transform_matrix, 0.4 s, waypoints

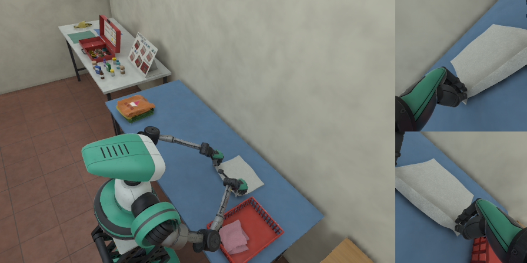R 631 -113 49, 3 0 -100, 100 4 3, 0, tips 15 35 125, 22 50 125, 4 52 126, -13 47 122, -28 49 109. L 648 115 47, 3 0 -100, -99 13 -3, 0, tips 15 -37 125, 22 -51 126, 3 -48 126, -13 -47 122, -27 -49 110. Base. Camera -141 -636 1395, 44 56 -70, 83 -56 7
right matrix: -0.037 0.999 0.034 0.631 0.999 0.037 0.003 -0.113 0.002 0.034 -0.999 0.049; gripper: 0.000; thumb: 0.015 0.035 0.125; index: 0.022 0.050 0.125; middle: 0.004 0.052 0.126; ring: -0.013 0.047 0.122; little: -0.028 0.049 0.109
left matrix: -0.129 -0.991 0.032 0.648 -0.992 0.129 0.000 0.115 -0.004 -0.031 -0.999 0.047; gripper: 0.000; thumb: 0.015 -0.037 0.125; index: 0.022 -0.051 0.126; middle: 0.003 -0.048 0.126; ring: -0.013 -0.047 0.122; little: -0.027 -0.049 0.110
base: 0.000 0.000 0.000

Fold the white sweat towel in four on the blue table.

right matrix: -0.049 0.998 0.035 0.600 0.999 0.049 0.004 -0.109 0.002 0.035 -0.999 0.054; thumb: 0.020 0.077 0.102; index: 0.019 0.027 0.114; middle: 0.005 0.040 0.119
left matrix: -0.125 -0.992 0.026 0.614 -0.992 0.125 0.002 0.119 -0.005 -0.026 -1.000 0.052; thumb: 0.020 -0.078 0.102; index: 0.018 -0.028 0.114; middle: 0.005 -0.037 0.118
